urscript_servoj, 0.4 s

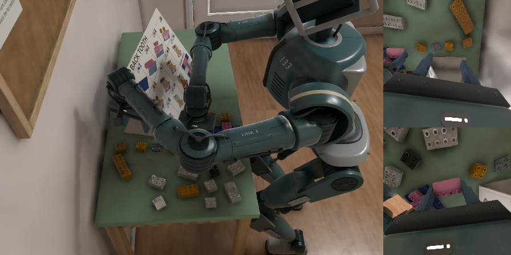R joints 81 -5 -90 87 -99 90 8, 364 118 777, 0 1 -100, 99 -11 0, 62. L joints 92 28 -85 72 95 -92 -62, 557 140 865, -2 -11 -99, 96 -28 1, 67. Torso joints 256. Base. Camera 268 843 1694, 10 -65 -76, -99 -12 -3
servoj([1.4188, -0.0815, -1.5656, 1.5210, -1.7215, 1.5747, 0.1371]) # right
rq_move(110) # right
servoj([1.6022, 0.4864, -1.4903, 1.2592, 1.6556, -1.6064, -1.0736]) # left
rq_move(100) # left
set_torso([0.256])
set_base([0.000, 0.000, 0.0000])

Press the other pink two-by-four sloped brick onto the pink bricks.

servoj([1.4065, -0.0286, -1.5410, 1.6489, -1.7275, 1.6194, 0.7317]) # right
rq_move(136) # right
servoj([1.4830, 0.4554, -1.5087, 1.1831, 1.6487, -1.4510, -0.9738]) # left
rq_move(138) # left
set_base([0.000, 0.000, 0.0001])
